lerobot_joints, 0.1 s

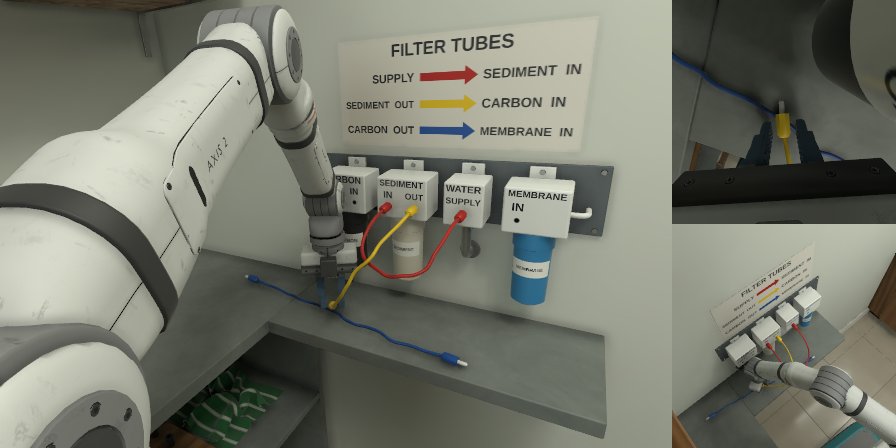R joints -26 62 75 0 44 -10, 642 281 29, -1 -1 -100, 59 -81 0, 28. Torso joints 574. Camera 59 -200 483, 74 58 -35, 60 -80 -6
{"j1.pos": -25.9, "j2.pos": 61.9, "j3.pos": 75.4, "j4.pos": -0.5, "j5.pos": 43.5, "j6.pos": -10.1, "grip.pos": 25, "t1.pos": 573.9}

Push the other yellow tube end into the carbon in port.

{"j1.pos": -25.9, "j2.pos": 62.8, "j3.pos": 75.1, "j4.pos": -0.5, "j5.pos": 42.8, "j6.pos": -10.0, "grip.pos": 25, "t1.pos": 574.0}
